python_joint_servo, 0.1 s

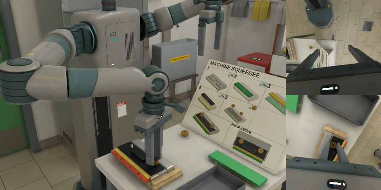R joints 89 54 -94 112 -93 85 54, 557 -298 65, 0 0 -100, 7 -100 0, 29. L joints 118 46 -91 124 -63 95 -101, 452 204 296, 0 0 -100, 0 100 0, 128. Torso joints 726. Base. Camera 1005 -836 579, -62 68 -39, 75 67 -2
right.servo_j([1.553, 0.941, -1.646, 1.959, -1.620, 1.489, 0.948])
right.gripper.move(0.029)
left.servo_j([2.057, 0.807, -1.582, 2.162, -1.103, 1.663, -1.765])
left.gripper.move(0.128)
torso.move(0.726)
base.move(0.000, 0.000, 0.000)

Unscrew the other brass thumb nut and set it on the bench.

right.servo_j([1.561, 0.943, -1.653, 1.961, -1.614, 1.485, 0.319])
right.gripper.move(0.000)
left.servo_j([2.061, 0.806, -1.583, 2.161, -1.100, 1.663, -1.766])
torso.move(0.725)
